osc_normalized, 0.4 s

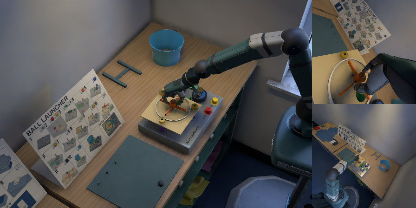R 604 117 991, 1 -6 -100, 96 26 -1, 25, tips 15 19 124, 15 75 125, 6 43 72. Base. Camera 190 1210 2249, 28 -62 -74, -91 -42 0

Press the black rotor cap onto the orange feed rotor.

[-0.025, 0.086, 0.067, 0.002, 0.001, 0.040, 0.48, 0.000, 0.000, 0.000, 0.000, 0.000, 0.000, 0.000, 0.000, 0.000, 0.000, 0.000, 0.000]
